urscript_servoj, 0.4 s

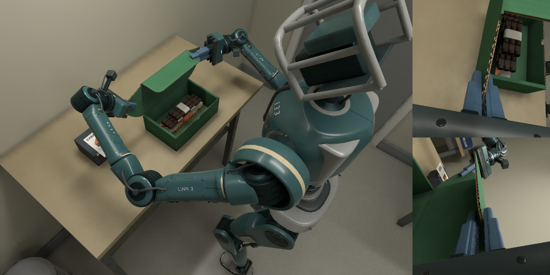R joints 25 19 -4 99 -82 69 -143, 516 -101 249, 30 95 -1, 4 0 100, 9. L joints 62 32 -38 66 -86 93 -66, 574 169 189, 0 -70 -72, -100 2 -1, 2. Torso joints 439. Base. Camera -5 572 973, 31 -48 -82, -80 -60 5
servoj([0.4366, 0.3284, -0.0658, 1.7307, -1.4356, 1.2095, -2.4928]) # right
rq_move(234) # right
servoj([1.0781, 0.5523, -0.6654, 1.1578, -1.5051, 1.6247, -1.1502]) # left
rq_move(250) # left
set_torso([0.439])
set_base([0.000, 0.000, 0.0000])

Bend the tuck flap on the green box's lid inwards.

servoj([0.4301, 0.3319, -0.0617, 1.7329, -1.4321, 1.2115, -2.4847]) # right
rq_move(186) # right
servoj([1.0831, 0.5495, -0.6670, 1.1488, -1.5029, 1.6331, -1.1461]) # left
rq_move(254) # left
